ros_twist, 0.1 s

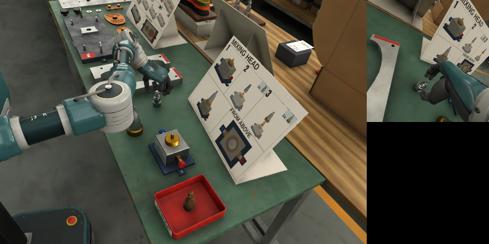R 540 244 72, -1 0 -100, 98 -19 0, 40, tips 15 20 124, 24 75 125, 6 76 125, -10 40 66, -21 39 59. Camera 421 -574 723, 20 69 -70, 98 -21 7

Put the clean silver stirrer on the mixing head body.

twist: {linear: {x: 0.000, y: 0.009, z: -0.104}, angular: {x: 0.00, y: 0.00, z: 0.00}}
gripper: {position: 0.036}
thumb: {thumb_x: 0.000, thumb_y: 0.000, thumb_z: 0.000}
index: {index_x: 0.000, index_y: -0.011, index_z: -0.005}
middle: {middle_x: 0.000, middle_y: -0.012, middle_z: -0.005}
ring: {ring_x: 0.000, ring_y: 0.000, ring_z: 0.000}
little: {little_x: 0.000, little_y: 0.000, little_z: 0.000}
